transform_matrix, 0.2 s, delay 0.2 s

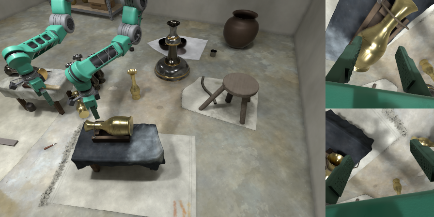R 474 40 504, 0 0 -100, 0 -100 0, 104. L 371 312 478, 0 0 -100, -48 -88 0, 60. Base. Camera 638 945 1168, -53 -41 -74, -60 80 -1
right matrix: 1.000 0.000 0.000 0.474 0.000 -1.000 0.000 0.040 0.000 0.000 -1.000 0.504; gripper: 0.104
left matrix: 0.876 -0.483 -0.002 0.371 -0.483 -0.876 0.005 0.312 -0.004 -0.004 -1.000 0.478; gripper: 0.060
base: 0.000 0.000 0.000

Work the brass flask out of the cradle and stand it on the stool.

left matrix: 0.617 -0.787 0.001 0.370 -0.787 -0.617 0.002 0.292 -0.002 -0.002 -1.000 0.452
